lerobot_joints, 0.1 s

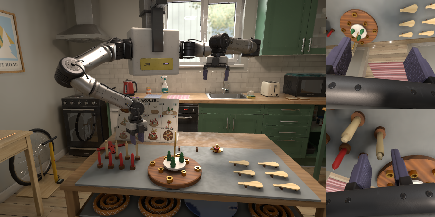R joints 70 41 -124 119 49 -61 75, 318 -187 978, 0 0 -100, -33 95 0, 35. L joints 88 55 -85 130 89 -87 30, 406 204 1287, 5 -10 -99, 70 71 -3, 90. Torso joints 590. Base. Camera 1216 -350 1360, -92 31 -23, 33 95 -1
{"right_j1.pos": 69.9, "right_j2.pos": 41.2, "right_j3.pos": -123.7, "right_j4.pos": 119.4, "right_j5.pos": 49.0, "right_j6.pos": -60.6, "right_j7.pos": 75.2, "right_grip.pos": 38, "left_j1.pos": 87.6, "left_j2.pos": 55.4, "left_j3.pos": -85.1, "left_j4.pos": 129.7, "left_j5.pos": 89.5, "left_j6.pos": -87.0, "left_j7.pos": 29.8, "left_grip.pos": 96, "t1.pos": 590.1, "forward.pos": 0.0, "left.pos": 0.0, "turn_left.pos": 0.0}

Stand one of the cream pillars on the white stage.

{"right_j1.pos": 68.2, "right_j2.pos": 40.5, "right_j3.pos": -123.7, "right_j4.pos": 117.1, "right_j5.pos": 48.0, "right_j6.pos": -59.5, "right_j7.pos": 75.0, "right_grip.pos": 38, "left_j1.pos": 87.6, "left_j2.pos": 55.4, "left_j3.pos": -85.1, "left_j4.pos": 129.7, "left_j5.pos": 89.5, "left_j6.pos": -87.0, "left_j7.pos": 29.8, "left_grip.pos": 96, "t1.pos": 590.1, "forward.pos": 0.0, "left.pos": 0.0, "turn_left.pos": 0.0}
